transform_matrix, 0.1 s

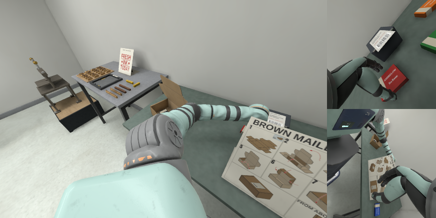R 318 -197 371, 14 -1 -99, 12 99 1, 27, tips 13 20 104, 18 59 105, 3 59 105. L 591 415 40, 0 0 -100, -84 -54 0, 70, tips 13 1 105, 18 -81 106, 3 -82 105. Base. Head 78 39. Camera 64 84 603, 10 76 -64, 97 -21 -10
right matrix: -0.983 0.122 0.137 0.318 0.122 0.992 -0.011 -0.197 -0.137 0.006 -0.991 0.371; gripper: 0.027; thumb: 0.013 0.020 0.104; index: 0.018 0.059 0.105; middle: 0.003 0.059 0.105
left matrix: 0.539 -0.842 -0.004 0.591 -0.842 -0.539 0.001 0.415 -0.003 0.003 -1.000 0.040; gripper: 0.070; thumb: 0.013 0.001 0.105; index: 0.018 -0.081 0.106; middle: 0.003 -0.082 0.105
base: 0.000 0.000 0.000
head: 1.362 0.679

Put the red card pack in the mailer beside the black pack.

right matrix: -0.983 0.122 0.136 0.319 0.122 0.992 -0.010 -0.197 -0.136 0.006 -0.991 0.371
left matrix: 0.539 -0.842 -0.003 0.591 -0.842 -0.539 0.000 0.415 -0.002 0.003 -1.000 0.022; gripper: 0.064; thumb: 0.013 -0.002 0.105; index: 0.018 -0.078 0.106; middle: 0.003 -0.078 0.105
